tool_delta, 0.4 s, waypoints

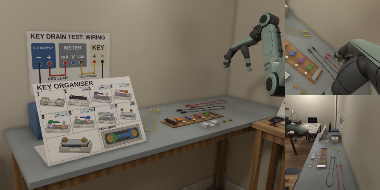R 502 162 1386, -1 100 1, -66 -1 75, 115, tips 19 -13 148, 27 125 149, 5 126 150, -16 126 145. Base. Camera 1265, 1 23 97, 100 -3 0

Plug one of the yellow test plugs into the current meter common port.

R500503501500500500500 B565502543
